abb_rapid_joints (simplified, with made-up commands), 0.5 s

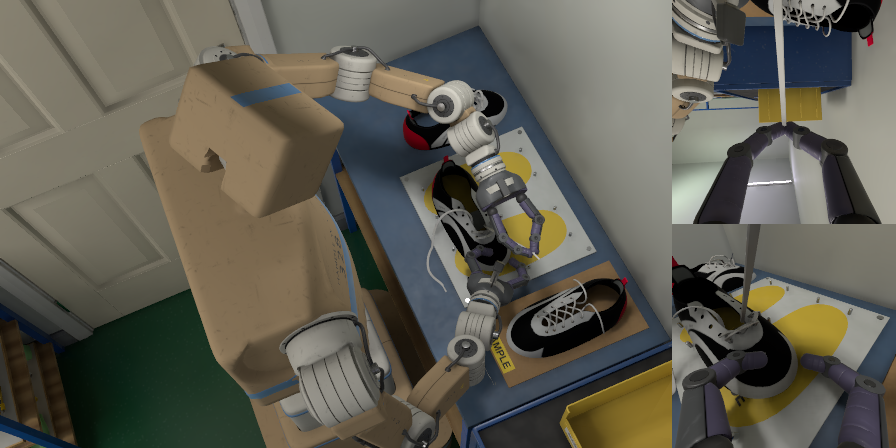R joints 8 10 -34 73 -19 -7 106, 430 -27 36, 59 67 -45, 70 -71 -13, 34, tips 0 -26 130, 0 25 131. L joints 52 11 -61 72 -42 11 -51, 428 -113 257, 5 -95 -30, 100 5 0, 0, tips 0 7 146, 0 -4 147. Torso joints 620. Base. Camera 51 -580 1660, 5 43 -90, 92 -37 -12
T_ROB_R: MoveAbsJ [8.0,10.5,-34.1,72.5,-19.3,-7.1,106.0], v10, fine, tool0;
T_ROB_R: g_MoveTo 34.2;
T_ROB_R: Set_thumb [0.0,-25.6,130.1];
T_ROB_R: Set_index [0.0,25.2,130.6];
T_ROB_L: MoveAbsJ [52.0,11.0,-61.1,72.2,-41.9,11.1,-50.6], v10, fine, tool0;
T_ROB_L: g_MoveTo 0.0;
T_ROB_L: Set_thumb [0.0,6.8,146.2];
T_ROB_L: Set_index [0.0,-4.1,147.0];
Set_torso [620.2];
Set_base [0.0,0.0,0.0];

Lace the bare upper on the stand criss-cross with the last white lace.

T_ROB_R: MoveAbsJ [8.0,10.2,-34.3,72.0,-18.8,-7.0,105.4], v10, fine, tool0;
T_ROB_R: g_MoveTo 36.1;
T_ROB_R: Set_thumb [0.0,-27.5,132.0];
T_ROB_R: Set_index [0.0,25.3,130.5];
T_ROB_L: MoveAbsJ [52.7,10.1,-60.9,72.6,-42.1,10.0,-49.5], v30, fine, tool0;
T_ROB_L: Set_thumb [0.0,-15.7,133.5];
T_ROB_L: Set_index [0.0,27.7,126.2];
Set_base [0.1,0.0,0.0];
